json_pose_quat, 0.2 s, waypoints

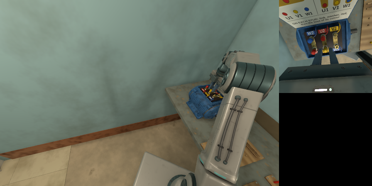R 680 -75 230, 0 -1 -100, -85 -52 0, 21. Base. Camera -3 181 750, 64 26 -73, 38 -92 0
{"arm": {"position": [0.680, -0.075, 0.230], "rotation": [0.003, 0.872, -0.489, 0.003], "gripper": 0.021}, "base": [0.000, 0.000, 0.000]}

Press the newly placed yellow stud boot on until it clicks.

{"arm": {"position": [0.680, -0.075, 0.223]}}
